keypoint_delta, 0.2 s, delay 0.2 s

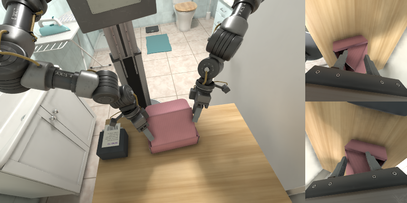R -87 546 286, 32 92 -24, -46 37 80, 57. L 118 513 342, -23 92 -32, -16 -36 -92, 50. Base. Camera 645, -9 76 64, 99 12 0

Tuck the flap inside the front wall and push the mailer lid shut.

R499511499498503504502499497 L453438517531499486508503496 B500500500
